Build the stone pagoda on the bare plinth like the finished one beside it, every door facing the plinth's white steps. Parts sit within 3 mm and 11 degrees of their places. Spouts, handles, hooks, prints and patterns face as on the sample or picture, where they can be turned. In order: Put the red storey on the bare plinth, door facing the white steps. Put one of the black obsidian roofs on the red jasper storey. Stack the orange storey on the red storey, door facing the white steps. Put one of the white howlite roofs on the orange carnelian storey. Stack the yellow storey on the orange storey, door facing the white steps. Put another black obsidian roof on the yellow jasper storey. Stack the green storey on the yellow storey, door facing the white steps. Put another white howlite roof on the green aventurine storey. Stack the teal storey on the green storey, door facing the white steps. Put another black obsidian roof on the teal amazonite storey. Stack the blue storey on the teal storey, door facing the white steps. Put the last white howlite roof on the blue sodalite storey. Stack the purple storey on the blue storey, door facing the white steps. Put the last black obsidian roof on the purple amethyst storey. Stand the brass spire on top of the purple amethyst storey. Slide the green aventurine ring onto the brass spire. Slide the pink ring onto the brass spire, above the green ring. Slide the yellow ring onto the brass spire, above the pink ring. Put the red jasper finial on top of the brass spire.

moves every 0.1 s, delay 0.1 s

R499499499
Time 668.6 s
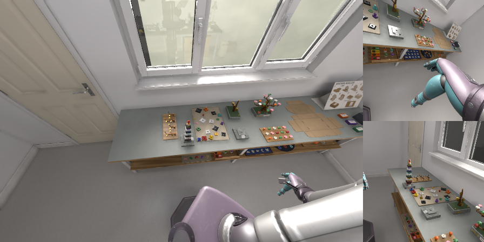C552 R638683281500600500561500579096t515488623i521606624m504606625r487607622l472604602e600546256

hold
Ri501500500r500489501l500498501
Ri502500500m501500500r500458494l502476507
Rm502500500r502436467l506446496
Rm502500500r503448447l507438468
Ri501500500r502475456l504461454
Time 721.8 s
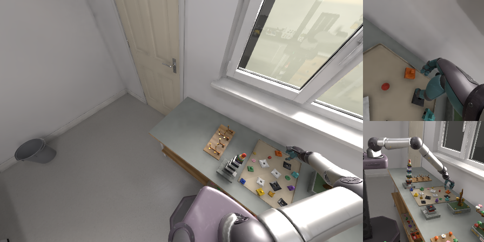C552 R691709329499600500570501572047t515516624i524578625m507578625r490540566l478539560e626596263

R503492483500540500500
R503491484499540499500
R503491484499540499500
R503492485499540499500
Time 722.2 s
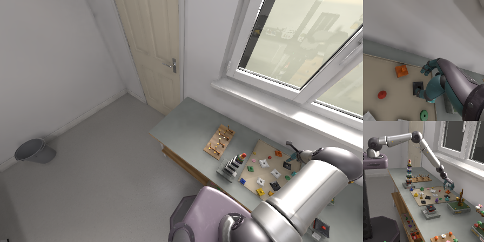C552 R692707323499600500594501535047t515516624i524578625m507578625r490540566l478539560e612590286

R503492486500540499500
R502493486500539499500
R501493487499539500500
R500494486499539500500
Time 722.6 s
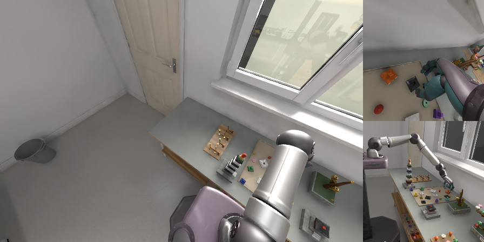C552 R693705319500600501600500497047t515516624i524578625m507578625r490540566l478539560e600595299

R500495486499539500500
R501496485499539500500
R501496484499539500500
R501496483499540500500
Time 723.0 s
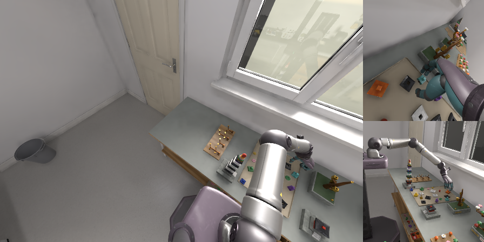C552 R694703314500600500587500450047t515516624i524578625m507578625r490540566l478539560e592609307

R501496483500540500500
R502496483500539500500
R502495481500539501500
R503494478500537501500
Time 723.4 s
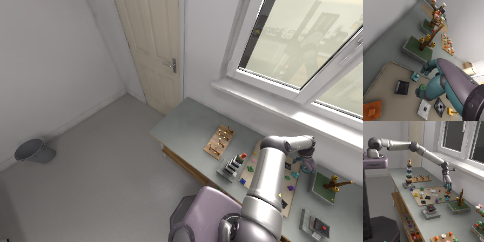C552 R694701309500600500557500418047t515516624i524578625m507578625r490540566l478539560e598616302

R503492473500530501500
R504491469500520500500
R503491471
R502493477500504500500
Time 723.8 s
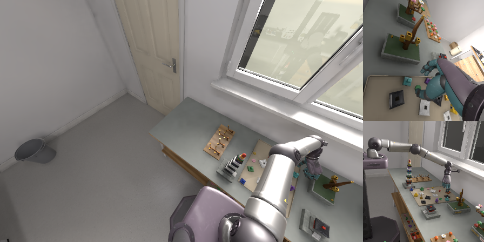C552 R695699300500600500532500405047t515516624i524578625m507578625r490540566l478539560e605617297

R500495486
hold
hold
hold
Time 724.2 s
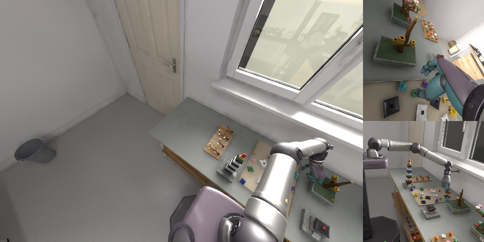C552 R696698297500600500531500405047t515516624i524578625m507578625r490540566l478539560e605616297

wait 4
R499495502
R499492507
R497492516500496499500
R496496523501491499500
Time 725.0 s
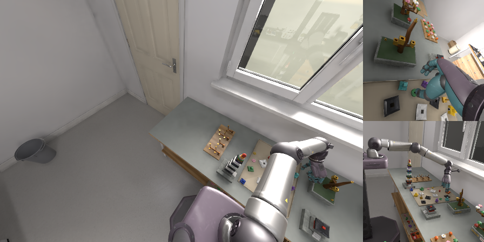C552 R696696299500600500532500405047t515516624i524578625m507578625r490540566l478539560e604615297

R495500525502481497500
R495503523503472495500
R495504519503465494500
R495504518504462494500
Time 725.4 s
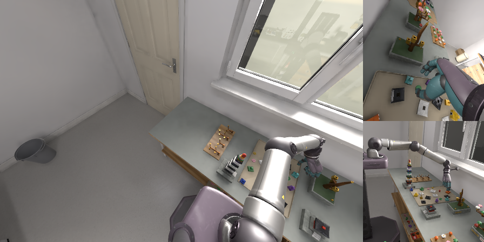C552 R695697306503600503551501414047t515516624i524578625m507578625r490540566l478539560e599613302

R495505516505461494500
R496506516505461495500
R496506516506461495500
R497507518506463496500
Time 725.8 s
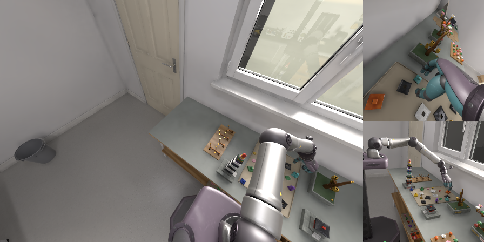C552 R694699312506599510583501444047t515516624i524578625m507578625r490540566l478539560e591604307

R496510525505471497500
R495514534504481498500
R492520547
R491525554
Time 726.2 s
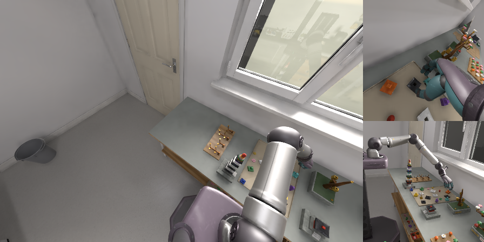C552 R692704323504599517596501473047t515516624i524578625m507578625r490540566l478539560e594599305

R491527553
R492525545
R494520531
R495515519
